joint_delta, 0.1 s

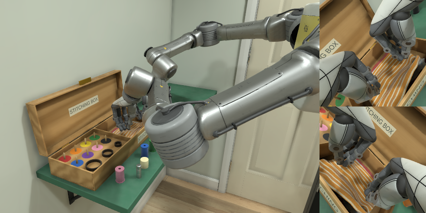R joints 74 38 -80 87 -128 58 -116, 658 -28 66, -5 1 -100, 97 22 -5, 0, tips 18 46 134, 26 55 136, 7 55 135, -11 51 132. L joints 52 40 -64 103 40 -64 49, 669 78 68, -6 0 -100, -90 44 5, 0, tips 18 -46 134, 25 -56 136, 6 -54 135, -12 -51 132. Torso joints 741. Base. Camera 296 808 498, 29 -87 -39, -95 -32 3

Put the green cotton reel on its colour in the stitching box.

R514510505530484535541501t500501499i499499499m500501500r500505500 L494511511534470478532500t500499500i500501499m500498500r500495500 B500500500
